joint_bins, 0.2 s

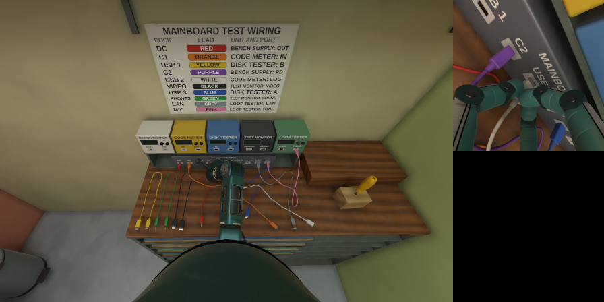R joints 3 14 95 35 -86 47, 605 38 63, 76 0 -65, 32 -87 38, 6, tips 0 -15 152, -3 -2 143, -14 8 151. Torso joints 722. Base. Head 0 50. Camera 104 0 763, 64 0 -77, 0 -100 0

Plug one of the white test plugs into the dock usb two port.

128 132 122 128 130 127 9 128 128 128 128 128 128 128 128 128 128 128 128 128 128 128
